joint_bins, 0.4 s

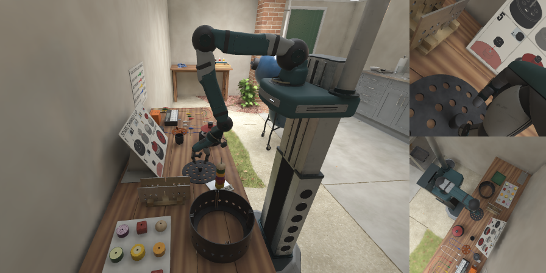R joints 5 76 126 -59 0, 415 -13 914, 0 0 -100, 100 -8 0, 19, tips 15 23 124, 15 71 126, 7 44 74. Torso joints 936. Base. Camera 468 757 1488, -8 -87 -48, -100 9 2

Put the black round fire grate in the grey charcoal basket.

128 148 109 126 128 50 128 128 128 128 128 128 128 128 128 128 128 128 128
